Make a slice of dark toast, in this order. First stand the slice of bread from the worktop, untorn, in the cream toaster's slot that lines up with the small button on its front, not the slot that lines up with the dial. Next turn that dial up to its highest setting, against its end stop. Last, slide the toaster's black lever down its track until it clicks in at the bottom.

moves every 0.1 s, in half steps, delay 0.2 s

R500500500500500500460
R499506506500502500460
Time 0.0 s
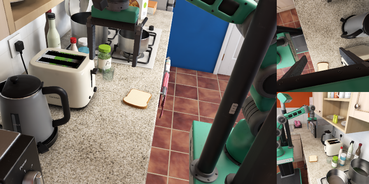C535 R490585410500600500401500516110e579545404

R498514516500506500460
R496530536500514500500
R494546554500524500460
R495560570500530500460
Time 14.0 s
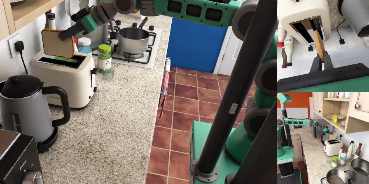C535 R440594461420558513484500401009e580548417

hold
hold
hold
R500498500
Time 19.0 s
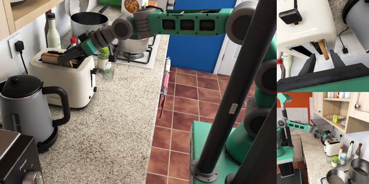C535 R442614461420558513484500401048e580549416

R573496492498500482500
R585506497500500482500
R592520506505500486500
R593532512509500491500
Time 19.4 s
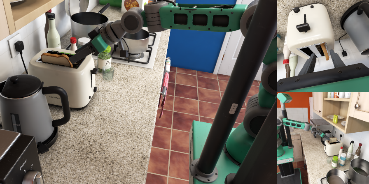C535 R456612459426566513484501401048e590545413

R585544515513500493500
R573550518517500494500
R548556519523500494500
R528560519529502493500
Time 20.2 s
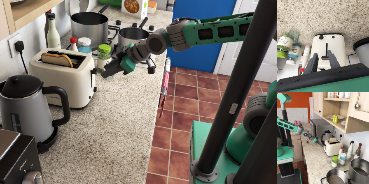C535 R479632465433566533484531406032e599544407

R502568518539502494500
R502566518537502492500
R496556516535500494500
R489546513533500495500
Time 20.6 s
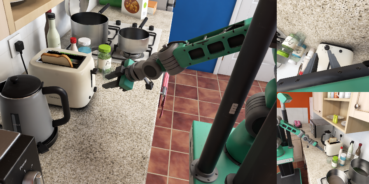C535 R480646469436559550486555418032e588548408

R481534510528500497500
R475524507524502497500
R477514506516502498500
R484508502510500499500
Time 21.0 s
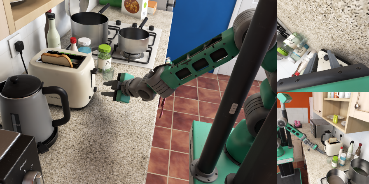C535 R477655472438549562489572432032e576556408

hold
R498500500502500500500
hold
hold
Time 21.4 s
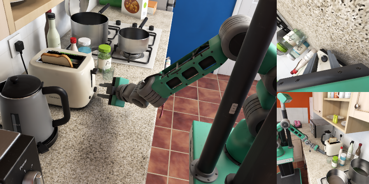C535 R474656473439545565489577437032e572558408

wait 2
R498500502
R494500503
R487502505
R483502506500500500486
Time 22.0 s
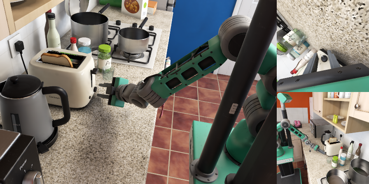C535 R474657473439545565489577437032e572558408

R485500505
R490500503
hold
hold
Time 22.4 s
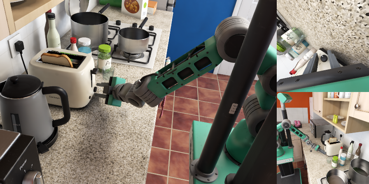C535 R471657474439545565489577437032e570559409

hold
hold
hold
R500498502494500501494
R500498502486500503500
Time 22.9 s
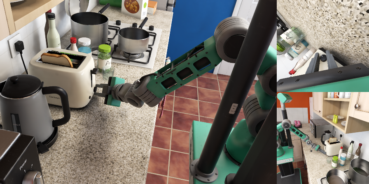C535 R470657474439546565490577436023e570559409

R500498500473500505500
R500500500465500506500
R500500500457502508500
R500500500455502509500
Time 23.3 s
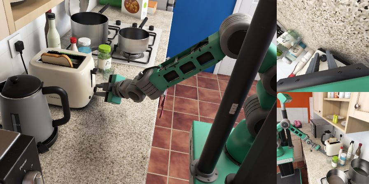C535 R470657473438555556488564424023e574556411

R500500500455502509500
R500500500457502510500
R500500500455502509500
R500498500453502509500
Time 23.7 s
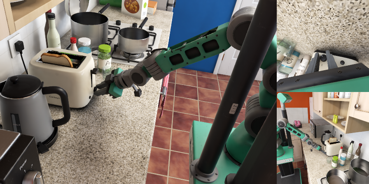C535 R470658473434566536485535408023e580553417

R500498500455502507500
R500498500457502508500
R500498500457502510500
R500498500455502509500
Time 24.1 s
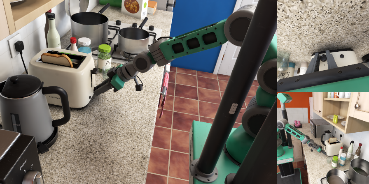C535 R470658472431571513484502401023e581554424

R500496500453502509500
R500496500453502507500
R498496502455500507500
R498496502457502510500
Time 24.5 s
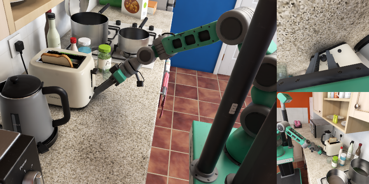C535 R470658471427567489485468406023e579560435

R498496502455502509500
R498496502455502509500
R498496502455502507500
R498496502459502508510
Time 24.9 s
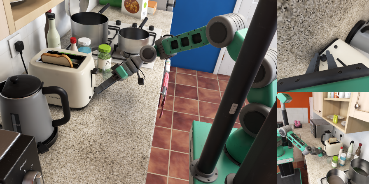C535 R470657471423556468487439422023e577569447

R500496504465502506508
R500498504475502505500
R500498504485502505500
hold
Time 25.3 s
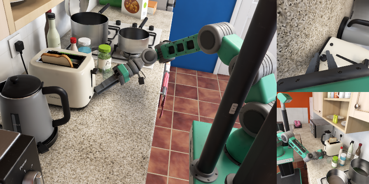C535 R470657471421543456490421440032e575580456

hold
hold
R500500500
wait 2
R500500500508500499500
R500500500519500496500
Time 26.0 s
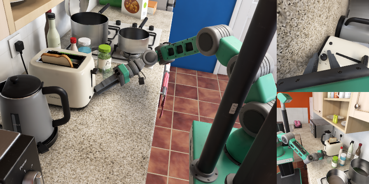C535 R470657471421541455490419442031e575581457

R500500500535500494500
R500502502549500491500
R502502502557500490500
R502502502560500488500
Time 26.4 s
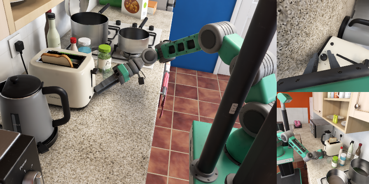C535 R470657471422553466488435425031e576571449

R502502504562500488500
R502502504562500488500
R502500504562502488500
R502500504558502488487
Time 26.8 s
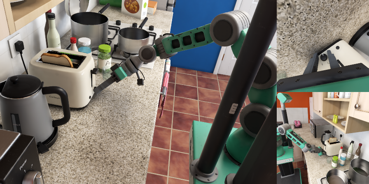C535 R470658472426566489485468406031e579559434

R502498504547502491500
R500500502533502493500
R500500502519500496500
R500500504506500499500
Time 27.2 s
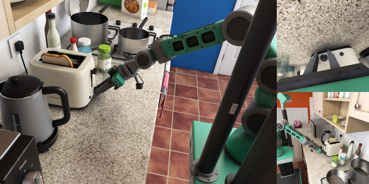C535 R470658472431570517484508402024e581554423

hold
R500500502500500500494
hold
hold
R500500502492500501500
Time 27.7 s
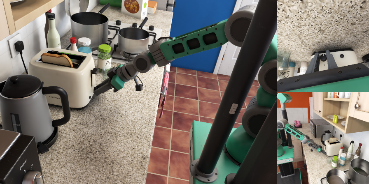C535 R470658472432570519484511402024e581554422

R500500502484502502500
R500500500473502505500
R500500500465502506500
R500500500457500508500
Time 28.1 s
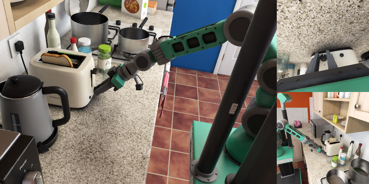C535 R470658472430571512484500401024e581555425

R500500500453500507500
R500498500453502509500
R498498500455502507500
R498498500455502507500
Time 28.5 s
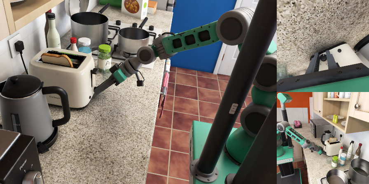C535 R470657471427567489485468406023e579560435

R498498500455502507500
R498498502453502509500
R498498502453500509500
R498498502455500507500
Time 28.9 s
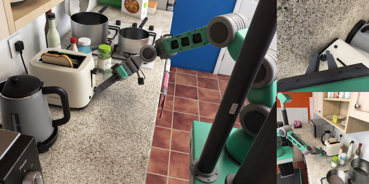C535 R470657471423556469487439422023e577569447

R498498502459502508500
R498498502469502505500
R498498504479502504500
R498498504488502501500
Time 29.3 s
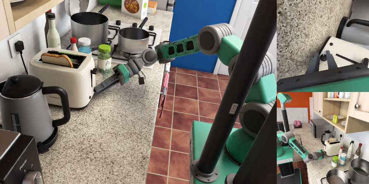C535 R470657470421542455491419442023e575581457

R498500504494502501500
hold
hold
R500500500500500500500
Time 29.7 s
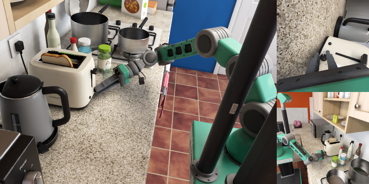C535 R470657470421539453491416446023e575584458

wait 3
R500500500500500500510
R500500500500500500508
hold
hold
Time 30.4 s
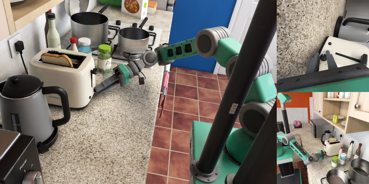C535 R470657470421539453491417446023e575583458

R500500500
hold
hold
R500500502
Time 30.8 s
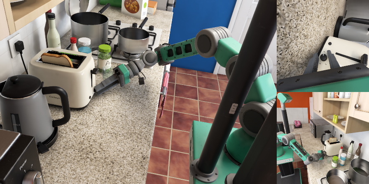C535 R470657470421539453491417446031e575583458

R500498502498502500500
hold
hold
R502500500
R506500501
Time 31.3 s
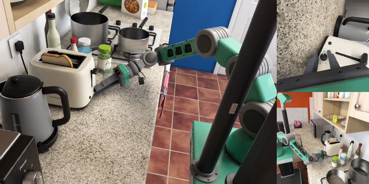C535 R470656471420539453491416446031e575583458

R516500498
R525498495502500500500
R533492491506500501500
R531482487514500501477
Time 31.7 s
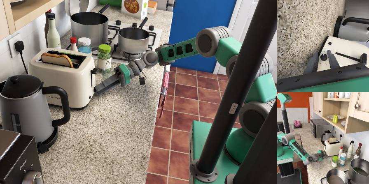C535 R472657470420539453491416446031e576582458

R522468484526502503500
R510456481536504502500
R502446480542506502500
R496442479546506501500
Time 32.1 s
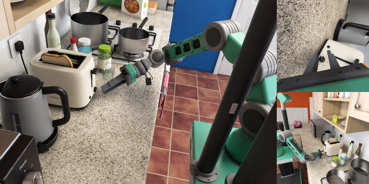C535 R478652468419543460491424436031e582569449

R496438481548506501500
R496436483548506503500
R495436489548506503500
R495438493548506503500
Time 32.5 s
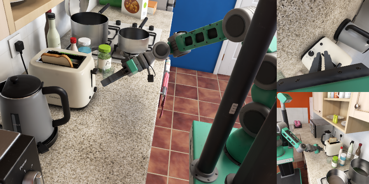C535 R477639464417551480489449415006e589553429

R494440501548506503500
R493444507546506503500
R489452509540506502500
R483466506530506501500
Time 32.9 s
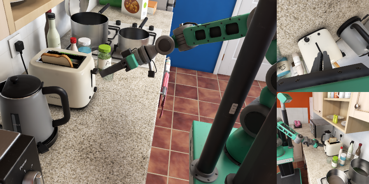C535 R476627463415552501487481403006e598546414

R475480507518504500500
R473494505510502501500
R479500506504500500500
R488502501
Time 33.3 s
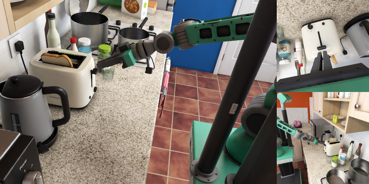C535 R472621464415550514484499401006e599545411

hold
R498500500
hold
hold
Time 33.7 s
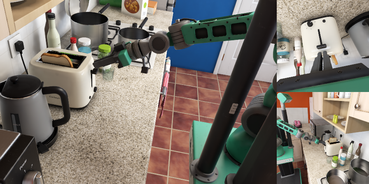C535 R469621465415550514484500401006e597545412

R500504500
R500510500
R500522500
R500530500
R502538500
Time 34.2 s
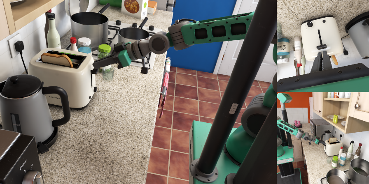C535 R469622465414550514484500401006e597546413

R502542500
R500546500
R500546500
R500544500
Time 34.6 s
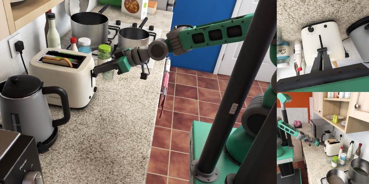C535 R469630465414550514484500401006e594547415

R502540500
R502534500
R502530500
R498518500
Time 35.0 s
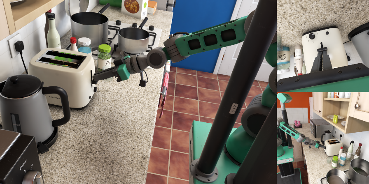C535 R469637465414550514484500401006e591550417

R500508500
R500502500
hold
hold
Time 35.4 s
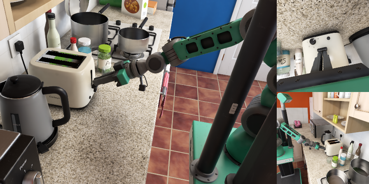C535 R469641465415550514484500401006e589550418

hold
R502496498
R508490499500500500540
R521478496500500498540
R535470494499500494540
R553464491497500488540
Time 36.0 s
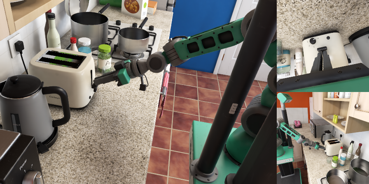C535 R471639465415550514484500401006e592549417

R568462489496500483540
R572462487498500482540
R568466489498500484540
R549474491497500488540
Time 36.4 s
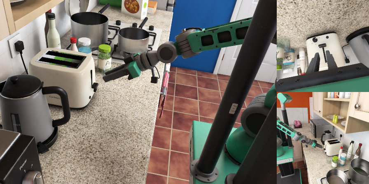C535 R484631462420559513484500401032e603544408

R533484495497500490540
R516494498499500494540
R506500499500500498540
R500500500500500500540
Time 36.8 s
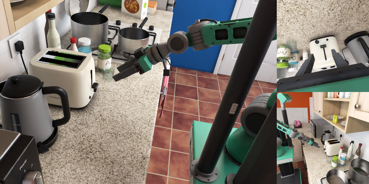C535 R492627461424564513483500401068e609543403

R500500500500500500533
hold
hold
hold
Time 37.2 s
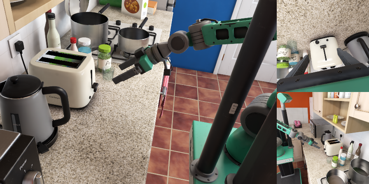C535 R492627461424564513483500401108e609543403

hold
hold
hold
hold
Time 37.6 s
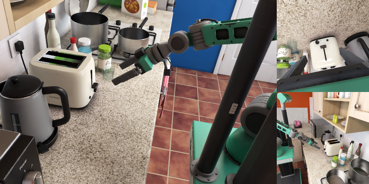C535 R492627461424564513483500401110e609543403

hold
hold
hold
hold
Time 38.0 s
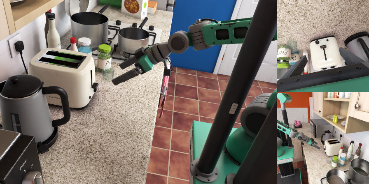C535 R492627461424564513483500401110e609543403

done
